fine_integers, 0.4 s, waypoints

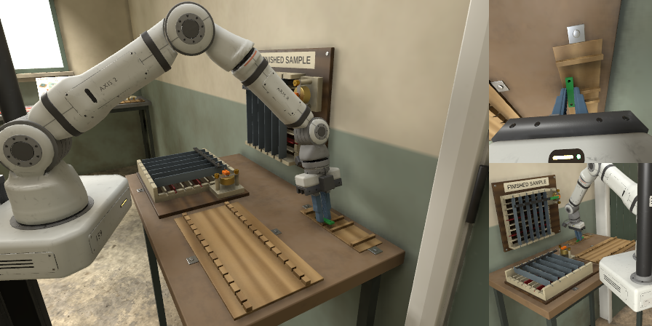R 704 70 12, 14 -21 -97, 92 39 4, 13. Base. Camera 493 -622 423, 1 94 -34, 100 -2 -3
70393,7011,1188,16143,24141,-1492,1283,0,0,0

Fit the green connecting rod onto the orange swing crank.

66187,5307,9507,16143,24142,-1492,0,18,1,-2
